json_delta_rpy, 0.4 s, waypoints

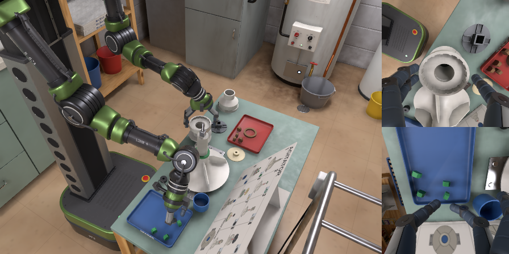R 570 -256 807, 0 0 -100, 7 100 0, 56, tips 0 -18 145, 12 95 134, -12 15 147. L 484 147 842, 0 0 -100, 92 40 0, 101, tips 0 60 146, 12 -57 147, -12 -59 147. Base. Camera 814 -680 1722, -29 64 -71, 91 41 0

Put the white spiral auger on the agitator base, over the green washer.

{"right": {"position": {"x": -0.2, "y": -0.1, "z": 0.0}, "rotation": {"roll": 0.0, "pitch": -0.4, "yaw": 0.3}, "grip": 0.47, "thumb": {"thumb_x": 0.0, "thumb_y": -0.2, "thumb_z": -0.1}, "index": {"index_x": 0.0, "index_y": 7.6, "index_z": -5.1}, "middle": {"middle_x": 0.0, "middle_y": -0.4, "middle_z": -0.1}}, "left": {"position": {"x": 0.1, "y": 0.0, "z": -3.3}, "rotation": {"roll": -0.1, "pitch": -0.1, "yaw": 0.3}, "grip": 0.73, "thumb": {"thumb_x": 0.0, "thumb_y": -6.4, "thumb_z": 0.0}, "index": {"index_x": 0.0, "index_y": 2.0, "index_z": 0.0}, "middle": {"middle_x": 0.0, "middle_y": 6.9, "middle_z": 0.0}}, "base": {"forward": -0.4, "left": 0.0, "turn_left": 0.0}}
